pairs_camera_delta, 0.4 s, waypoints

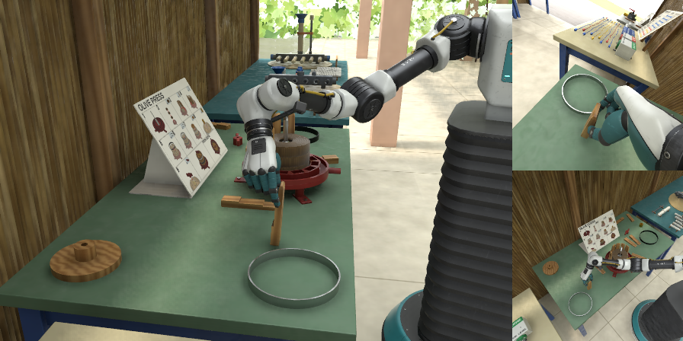R 48 60 1061, 27 92 30, -18 35 -92, 17, tips 15 25 124, 15 69 125, 6 44 67, -10 42 60, -21 41 54. Base. Camera 560, 0 -93 -36

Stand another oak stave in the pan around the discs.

position x=-2 y=+6 z=+3 rotation rx=-0.8 ry=+1.4 rz=-3.6 grip=-15 thumb thumb_x=+1 thumb_y=+9 thumb_z=-2 index index_x=+1 index_y=-9 index_z=-2 middle middle_x=+0 middle_y=+1 middle_z=-3 ring ring_x=+0 ring_y=+1 ring_z=-3 little little_x=+0 little_y=+2 little_z=-3 | base forward=+0 left=+0 turn_left=+0.0
